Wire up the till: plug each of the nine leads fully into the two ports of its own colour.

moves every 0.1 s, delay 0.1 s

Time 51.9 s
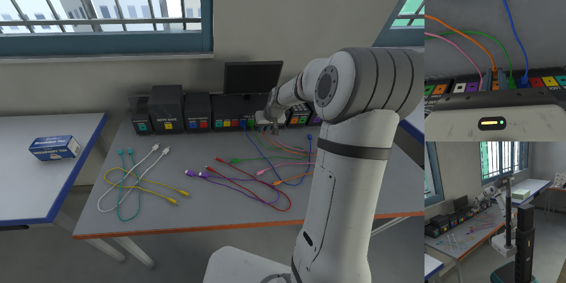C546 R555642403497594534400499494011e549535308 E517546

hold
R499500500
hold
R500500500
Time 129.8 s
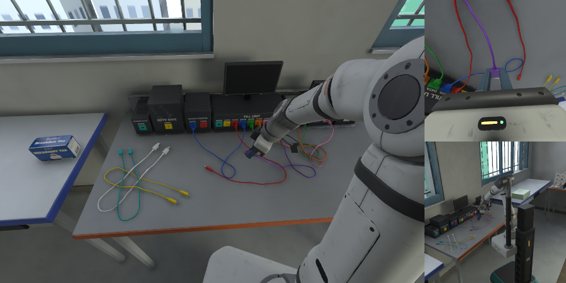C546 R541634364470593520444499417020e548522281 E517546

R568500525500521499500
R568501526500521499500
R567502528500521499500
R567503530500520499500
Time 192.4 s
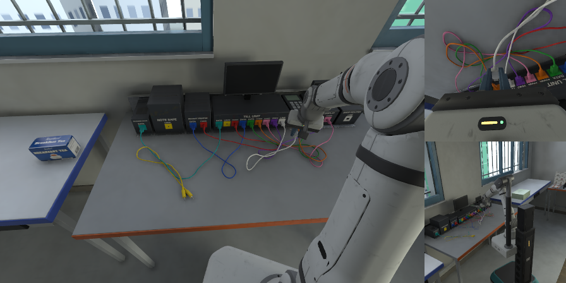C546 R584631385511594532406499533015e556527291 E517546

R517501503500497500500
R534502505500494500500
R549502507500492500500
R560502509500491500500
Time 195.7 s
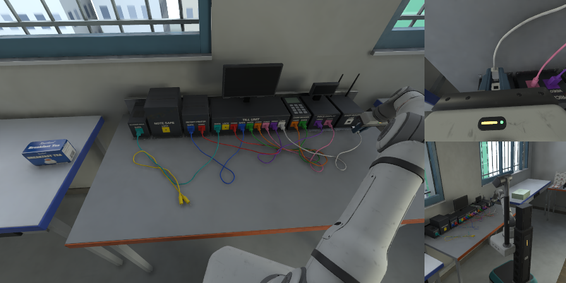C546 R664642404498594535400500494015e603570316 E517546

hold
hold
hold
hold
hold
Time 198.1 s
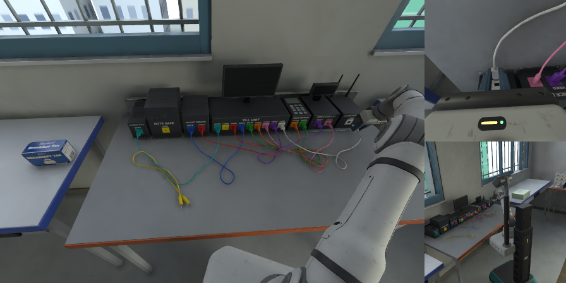C546 R664642408498593536400500495015e604574318 E517546

R499500511502500500500
R499500509
R499499507
R499500506
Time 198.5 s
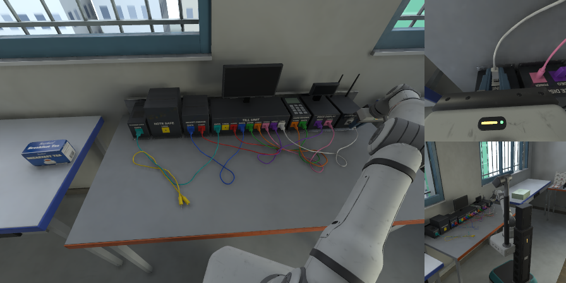C546 R664642412498592539400500494015e604577320 E517546

R500499507
R500500508
R499500509
R499500510
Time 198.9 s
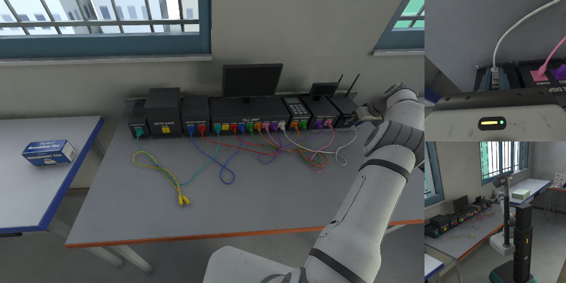C546 R664642414498593538400500494015e605580322 E517546

R499500512
hold
hold
hold
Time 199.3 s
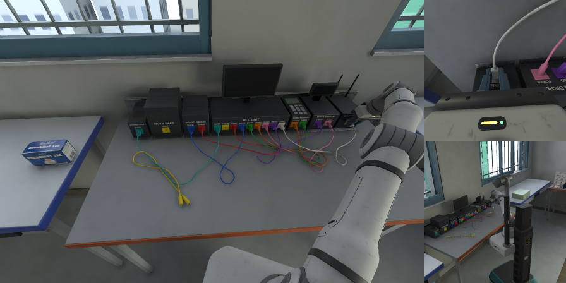C546 R664642415498593537400500494015e605583323 E517546

R500500503502500500500
R500500500502500500510
R500499500501500500509
hold
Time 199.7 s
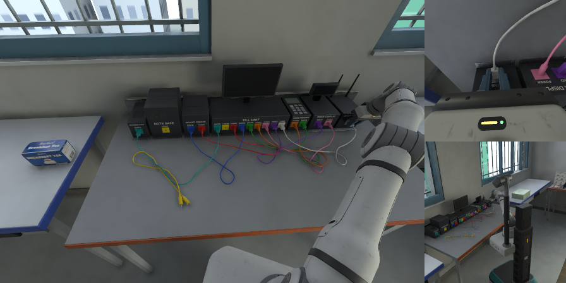C546 R663642415498593537400500494021e605582322 E517546

hold
R500500499
hold
hold
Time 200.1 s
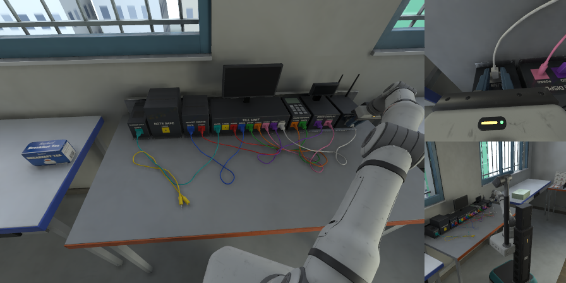C546 R663642415498593538400500494024e605581322 E517546

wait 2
R501492498
R499483494499500500500
R491472487498498500500
R480468482498495499500
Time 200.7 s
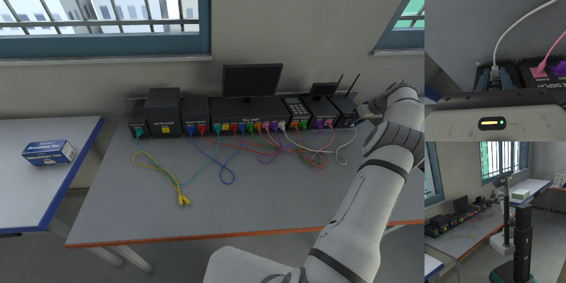C546 R663638413498593537400500494024e604576320 E517546

R464476478498485499500
R450489476499474500500
R441498475499469500500
R436499473500469500503
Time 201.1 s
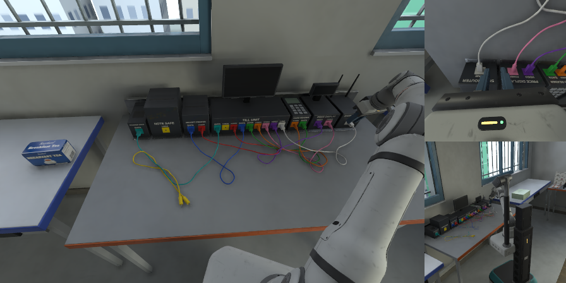C546 R647630404490594534405501469024e594556313 E517546

R433499472500469500500
R434499472499470500500
R435499472499470501500
R435499471499469501500
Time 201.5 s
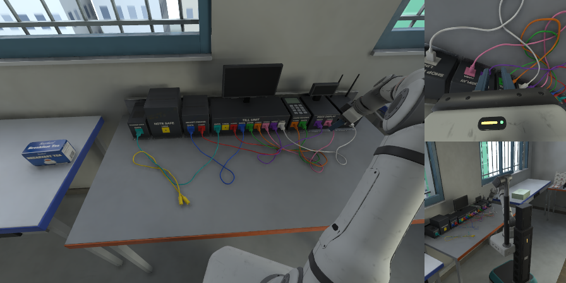C546 R617630391476594525430502428027e582542305 E517546

R436499471499469500500
R435499472500469500500
R435500471500469500500
R436500471499468500500
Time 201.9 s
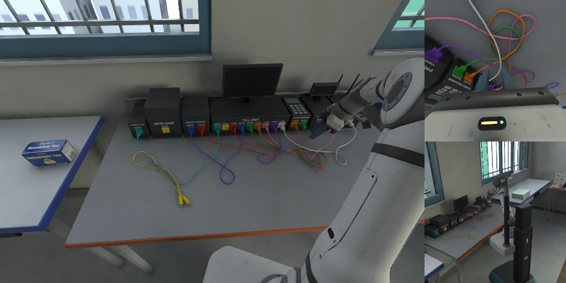C546 R590630379468594513468502405027e570533299 E517546

R436500471499468500500
R437500471499468501500
R437501471499469501500
R438501471499470500500
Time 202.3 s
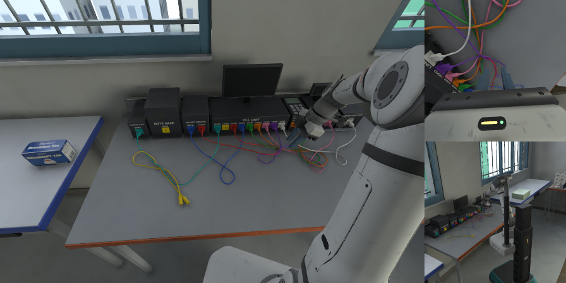C546 R567630369466594499507501400027e558528294 E517546

R437501472500471500500
R438501471500471500500
R439502472500471500500
R439502472499471501500
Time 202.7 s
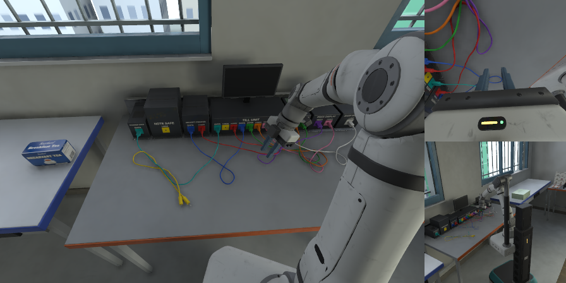C546 R541631357470594485547501412027e548525288 E517546

R439502472499470501500
R439502472500470500500
R438503473500470500500
R439503473500470500500
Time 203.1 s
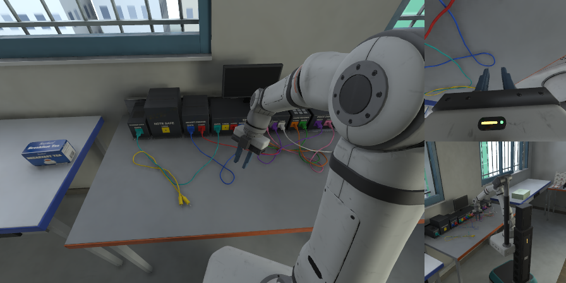C546 R513632343481594473582500443027e538524285 E517546

R442503475500469501500
R445503475500468501500
R448505477499471500500
R450508479499475500500
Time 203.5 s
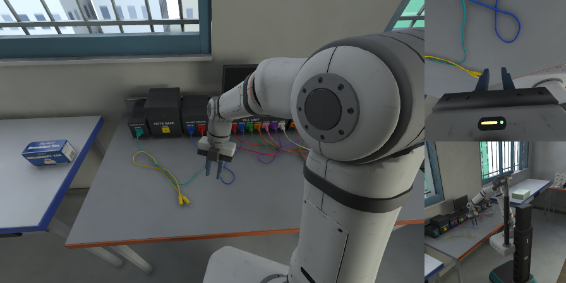C546 R491634333495594467599500484027e527525285 E517546

R454509482500481501500
R460509484500485501500
R469508487500488500500
R477507491500490500500
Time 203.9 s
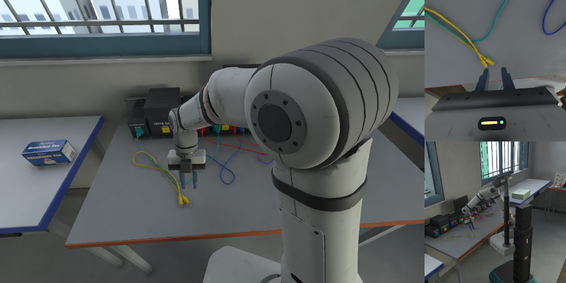C546 R474637326503594467600500508027e518527286 E517546

R485505494500493501500
R490503496500496501500
R495501499
R497500499500499500500
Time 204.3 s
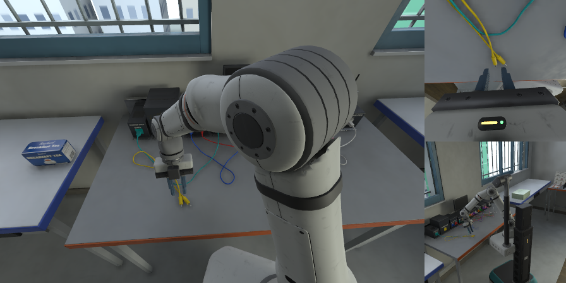C546 R470639324505594467599500515027e514529287 E517546

R499500500
hold
hold
hold
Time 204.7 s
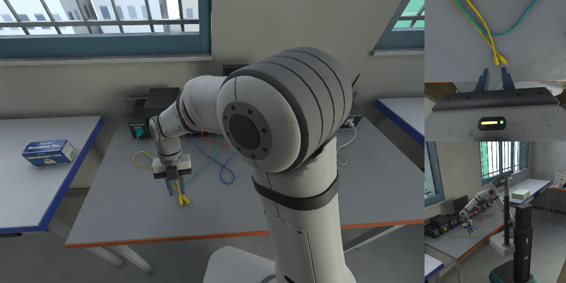C546 R469639324505594467599500516027e514529287 E517546

R501503496500499500500
R503506491500498500495
R505510484499497500500
R506513481499496500493
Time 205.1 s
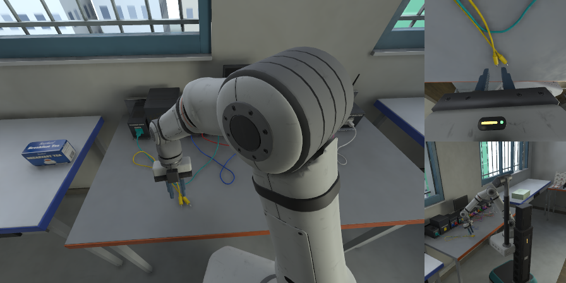C546 R471641321506594467598500518022e514528286 E517546

R505518484
R503521489500498500500
R501520500
R498515510
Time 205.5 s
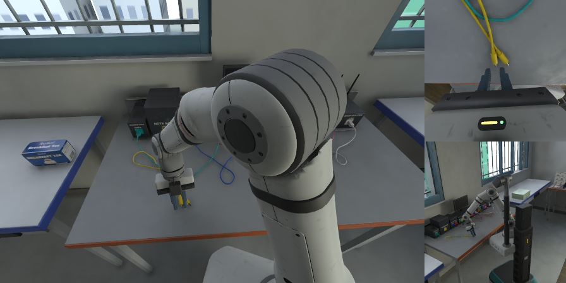C546 R472650317507594467598500522020e512530287 E517546

R496508517
R496503517
R497500514
R498500510
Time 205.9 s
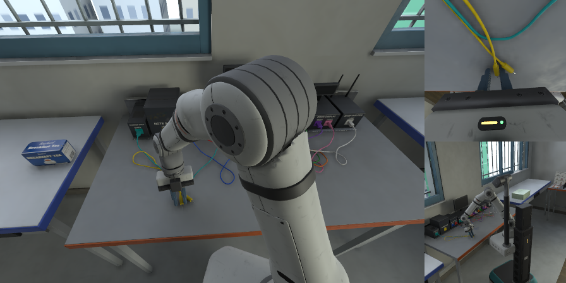C546 R470651323507594467598500522020e510533292 E517546

R499500505
R499500503
hold
hold
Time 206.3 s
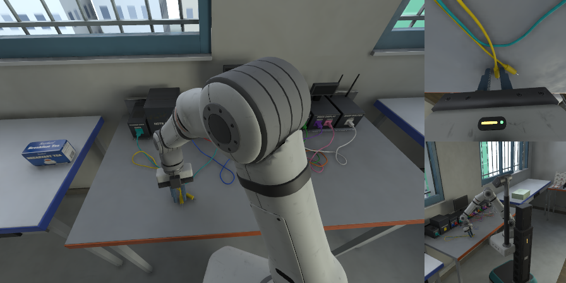C546 R470651324507594467598500522020e509533293 E517546

hold
hold
R502501501
R503502503500500500480
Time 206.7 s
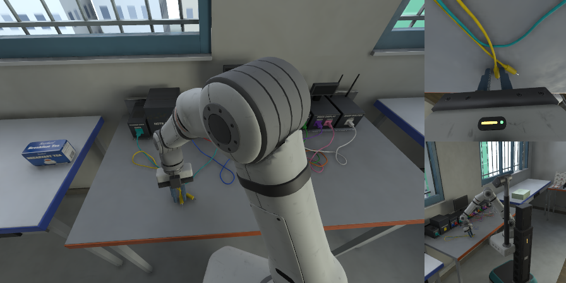C546 R470651324507594467598500522020e509533293 E517546

hold
hold
hold
hold
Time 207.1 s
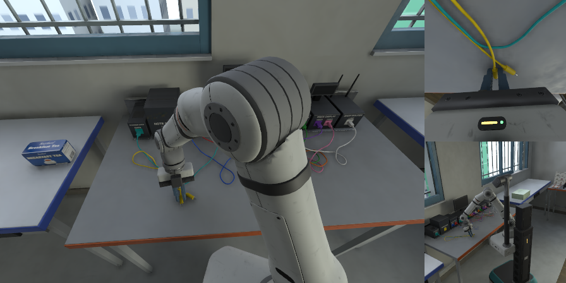C546 R471651325507594466598500522011e510533293 E517546

hold
R500494501
R499485502500502500500
R497471506500506500500
R494463510500512500500
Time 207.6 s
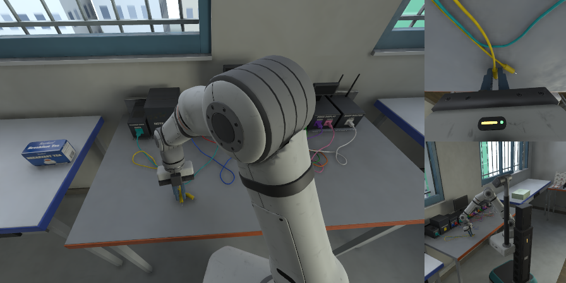C546 R470647325506594466598500520011e512531291 E517546

R492471513500521500500
R492485512500530500500
R491494514500535500500
R490495516500536500500
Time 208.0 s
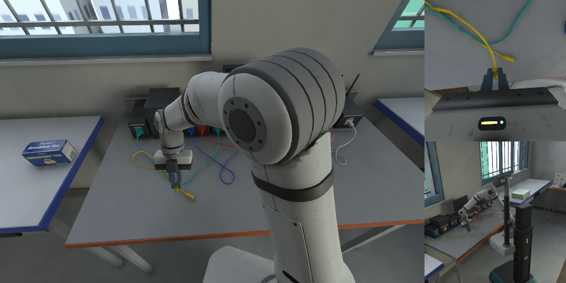C546 R467637330495594466599500486011e516529290 E517546

R490496519500536500500
R489497521500536500500
R489497521501536500500
R489497521501536500500
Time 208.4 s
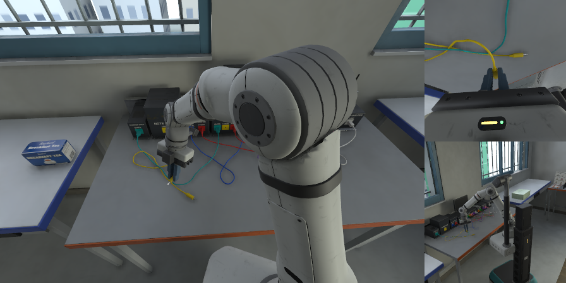C546 R463636338479594473579500439011e518529291 E517546

R490497522500536501500
R490498523500537501500
R490498523500536500500
R490498522500536500500
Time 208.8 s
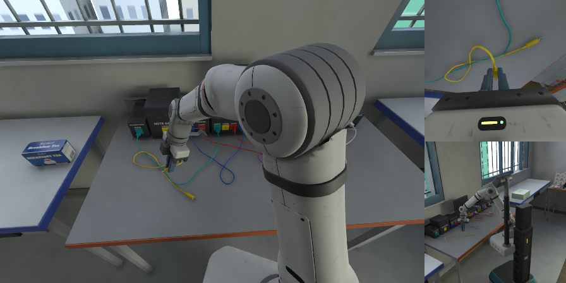C546 R458635349467594489532500405011e519529291 E517546

R491499523500536500500
R491500524500536500500
R491500525500536500500
R491500525500536500500
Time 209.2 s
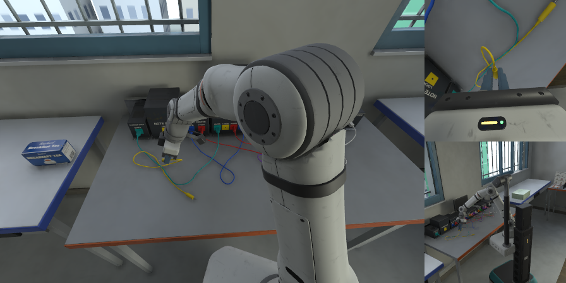C546 R454635359466594506481500402011e518529291 E517546

R492501525500537500500
R491501526501537500500
R492502525500536500500
R492503525500536500500
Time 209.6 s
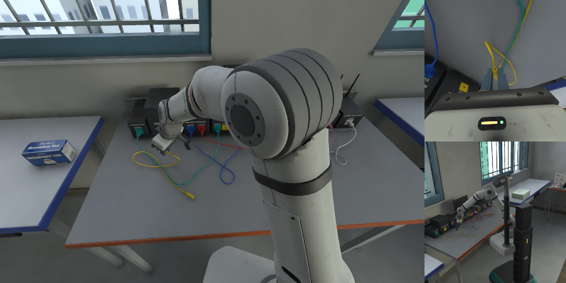C546 R451635368472594521440500420011e513532293 E517546

R493503525500537500500
R493503524500537500500
R495503521500536500500
R495504518500534500500
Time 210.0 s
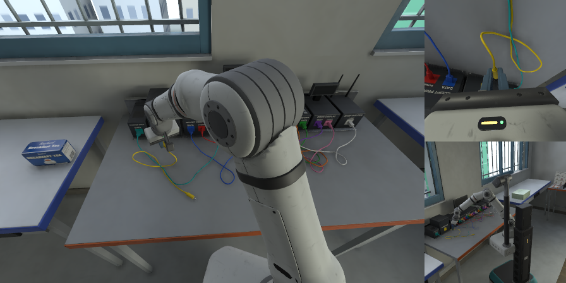C546 R449636378486594531408499460011e507537298 E517546

R496506518501527500500
R496507519501519500500
R497509519
R497510518500503501500
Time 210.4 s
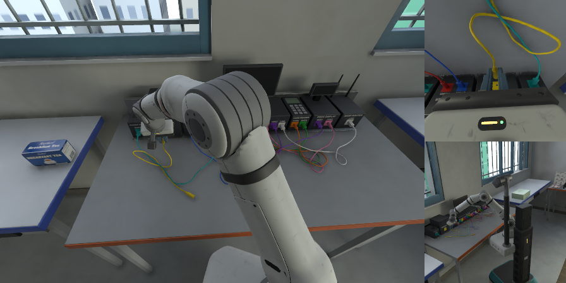C546 R447639386497594534400500493011e501543303 E517546

R498509514
R499507509500500500500
R500503504
R500502502
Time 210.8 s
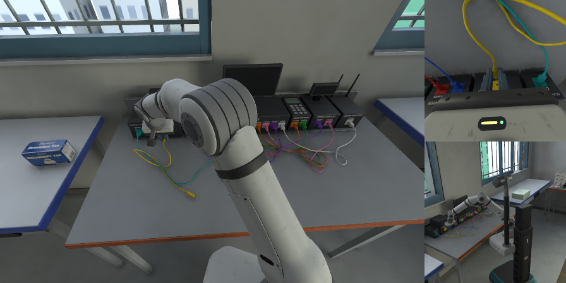C546 R446642391497594534400499494011e500547307 E517546

hold
hold
hold
hold
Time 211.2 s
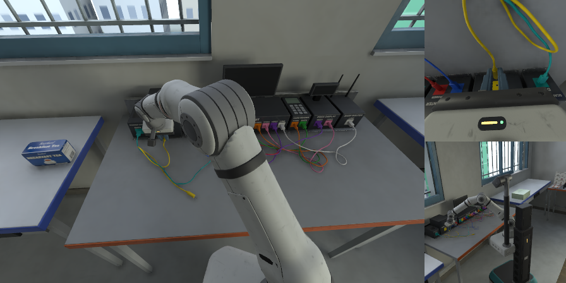C546 R446643391497594534400499494011e500547307 E517546

R500498503501500500500
R499498506502500500500
R499499509503500500500
R499500510503500500500
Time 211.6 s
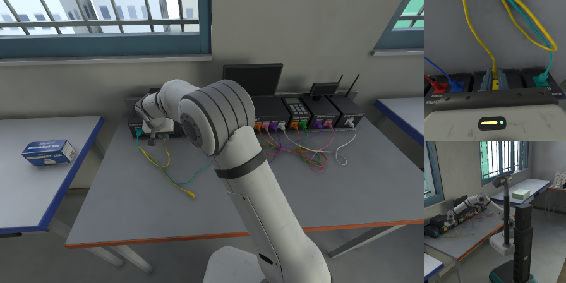C546 R446642393497593536400499494011e499547307 E517546

R499500509
R500500507501500500500
R500500506
R500500506
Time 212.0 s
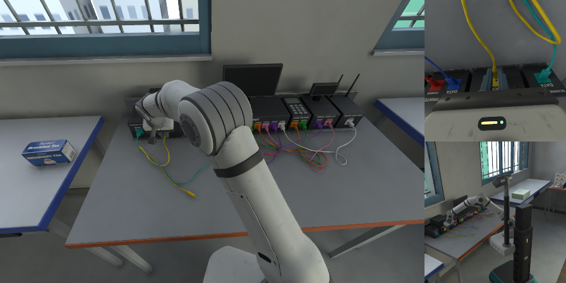C546 R446642397497592538400499494011e499549309 E517546

R499500507
R499500507
R500499507
R500499508
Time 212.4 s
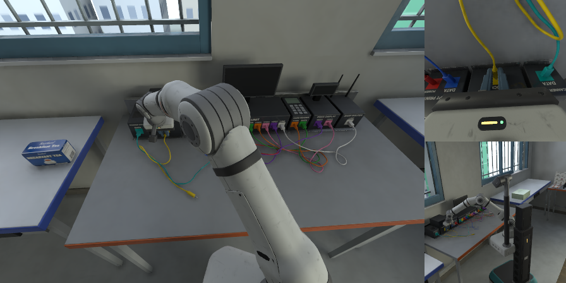C546 R445642399497593538400499494011e499550310 E517546

R500499508
R500499509
R500500509502500501500
hold
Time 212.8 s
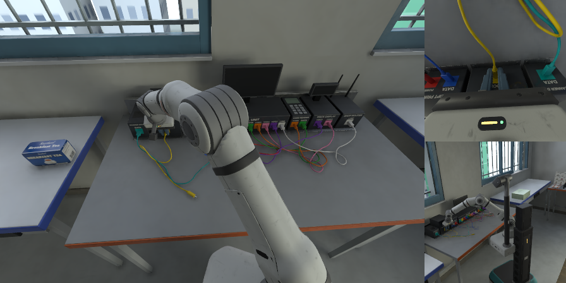C546 R445642401497593537400500494011e498552312 E517546

hold
R500499502
R500499500501501500510
R500499499
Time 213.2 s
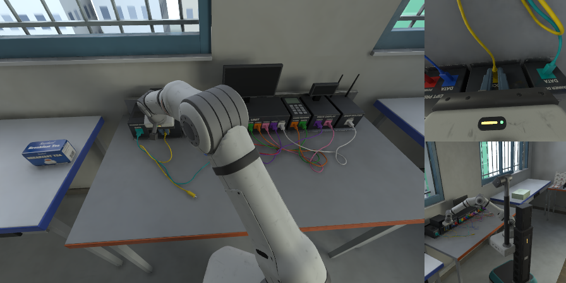C546 R445642401497593538400499494011e499551311 E517546

R500499499501500500500
hold
hold
hold
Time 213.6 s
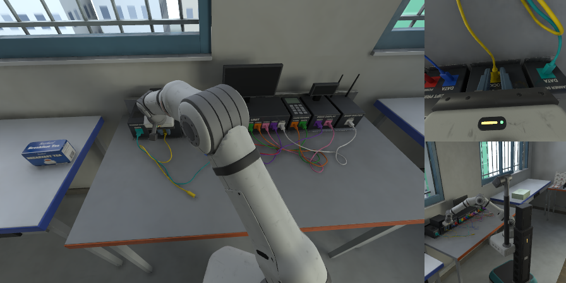C546 R445642401497592539400499494021e499551311 E517546

R501492498499500500500
R501483494498501500500
R505473484497503500500
R508470476497508500500
R513477471497519500500
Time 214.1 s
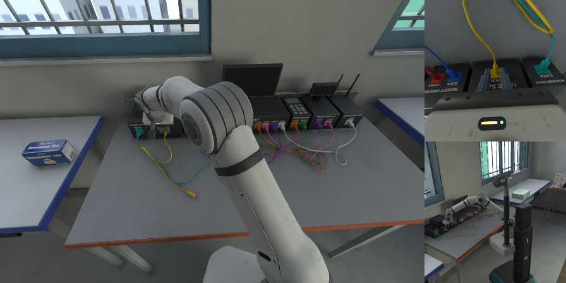C546 R447633395499593536400499500021e501545306 E517546

R516488470498530500504
R518497468499536499500
R520497464500537499506
R521498462500537500500
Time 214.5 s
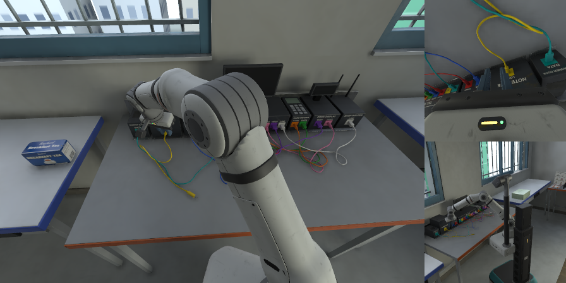C546 R454630381515594531410499545027e502540299 E517546

R521498462500537500500
R520499463500537500500
R519501464500537500500
R520503462500537500500
